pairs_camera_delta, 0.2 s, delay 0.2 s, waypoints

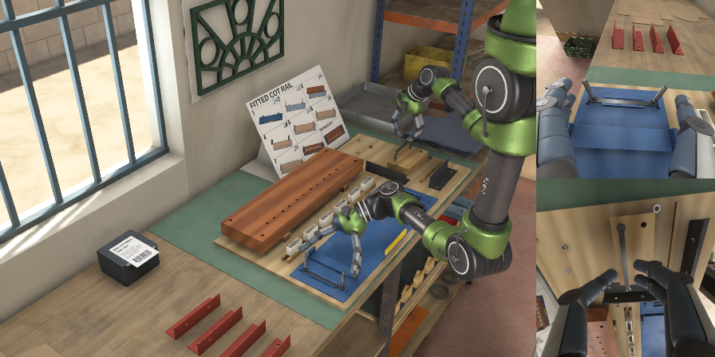R 468 -150 1913, 2 84 53, 78 32 -53, 22, tips 0 -20 146, 12 19 147, -12 19 147. L 155 208 1450, -53 79 -31, -78 -32 54, 126, tips 0 79 143, 12 -78 144, -12 -78 145. Base. Camera 1033, -2 -84 -54

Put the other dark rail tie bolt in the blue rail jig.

R: position x=+0 y=+0 z=+0 index index_x=+0 index_y=-1 index_z=+0 middle middle_x=+0 middle_y=+0 middle_z=+0 | L: position x=+8 y=-78 z=-23 rotation rx=+12.0 ry=-1.7 rz=-10.3 thumb thumb_x=+0 thumb_y=+1 thumb_z=+0 index index_x=+0 index_y=-1 index_z=+0 middle middle_x=+0 middle_y=-1 middle_z=-1 | base forward=+0 left=+0 turn_left=+0.0
